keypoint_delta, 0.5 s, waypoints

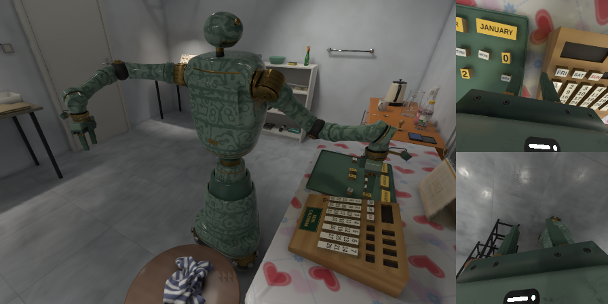R -631 445 890, 0 100 0, -1 0 100, 55. L 530 506 654, 11 99 -8, -58 0 -82, 36. Base. Camera 1369, 0 48 88, 100 1 0

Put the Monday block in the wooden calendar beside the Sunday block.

R500500500 L591553600463501517482502520 B500500500
